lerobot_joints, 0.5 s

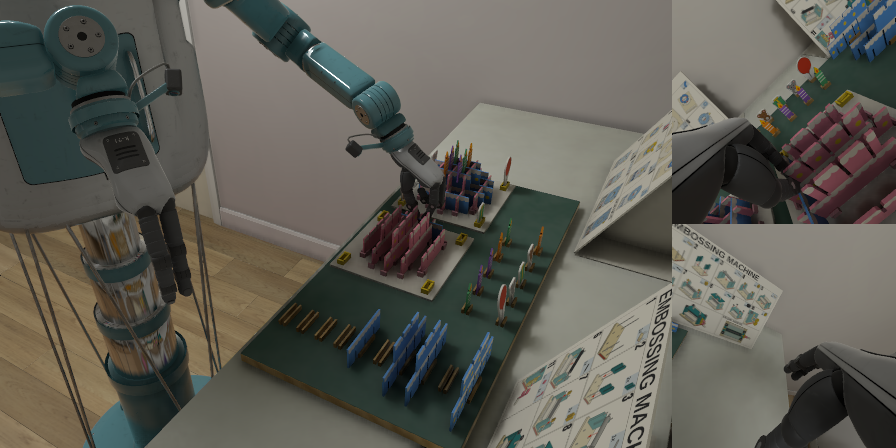R joints 93 12 -93 101 -127 87 -89, 473 18 329, 0 0 -100, 100 0 0, 96, tips 15 -12 123, 21 106 124, 4 106 125. L joints -43 35 28 110 27 -44 30, 242 531 79, 0 1 -100, -86 -51 0, 0, tips 15 -38 124, 16 -57 125, 6 -44 75. Torso joints 457. Base. Camera 1008 -53 710, -73 38 -56, 48 88 -3
{"right_j1.pos": 92.6, "right_j2.pos": 11.7, "right_j3.pos": -92.9, "right_j4.pos": 100.8, "right_j5.pos": -127.2, "right_j6.pos": 87.2, "right_j7.pos": -89.1, "right_grip.pos": 100, "right_thumb_x.pos": 15.0, "right_thumb_y.pos": -12.0, "right_thumb_z.pos": 123.1, "right_index_x.pos": 21.2, "right_index_y.pos": 105.6, "right_index_z.pos": 124.3, "right_middle_x.pos": 4.0, "right_middle_y.pos": 106.3, "right_middle_z.pos": 125.3, "left_j1.pos": -42.9, "left_j2.pos": 35.4, "left_j3.pos": 28.0, "left_j4.pos": 110.1, "left_j5.pos": 26.7, "left_j6.pos": -44.3, "left_j7.pos": 30.4, "left_grip.pos": 0, "left_thumb_x.pos": 14.8, "left_thumb_y.pos": -38.3, "left_thumb_z.pos": 124.1, "left_index_x.pos": 16.0, "left_index_y.pos": -56.7, "left_index_z.pos": 125.1, "left_middle_x.pos": 6.2, "left_middle_y.pos": -43.6, "left_middle_z.pos": 74.5, "t1.pos": 456.8, "forward.pos": 0.0, "left.pos": 0.0, "turn_left.pos": 0.0}

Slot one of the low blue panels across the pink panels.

{"right_j1.pos": 92.6, "right_j2.pos": 11.7, "right_j3.pos": -92.8, "right_j4.pos": 100.7, "right_j5.pos": -127.1, "right_j6.pos": 87.2, "right_j7.pos": -89.1, "right_grip.pos": 100, "right_thumb_x.pos": 15.0, "right_thumb_y.pos": -12.0, "right_thumb_z.pos": 123.1, "right_index_x.pos": 21.2, "right_index_y.pos": 105.6, "right_index_z.pos": 124.3, "right_middle_x.pos": 4.0, "right_middle_y.pos": 106.3, "right_middle_z.pos": 125.3, "left_j1.pos": -43.1, "left_j2.pos": 35.4, "left_j3.pos": 28.2, "left_j4.pos": 110.3, "left_j5.pos": 26.8, "left_j6.pos": -44.5, "left_j7.pos": 30.5, "left_grip.pos": 5, "left_thumb_x.pos": 15.2, "left_thumb_y.pos": -32.0, "left_thumb_z.pos": 125.2, "left_index_x.pos": 15.1, "left_index_y.pos": -60.6, "left_index_z.pos": 126.3, "left_middle_x.pos": 6.2, "left_middle_y.pos": -43.5, "left_middle_z.pos": 75.0, "t1.pos": 456.7, "forward.pos": 0.0, "left.pos": 0.0, "turn_left.pos": 0.0}
